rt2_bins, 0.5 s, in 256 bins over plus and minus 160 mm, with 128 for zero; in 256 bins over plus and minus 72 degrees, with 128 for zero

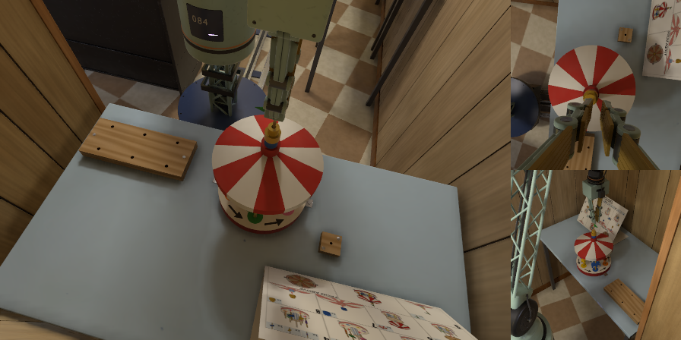R 667 338 374, -1 0 -100, 100 -2 -1, 17. Camera 994 367 733, -48 -8 -88, -25 97 5

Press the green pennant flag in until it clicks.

0 122 128 140 128 128 128 230
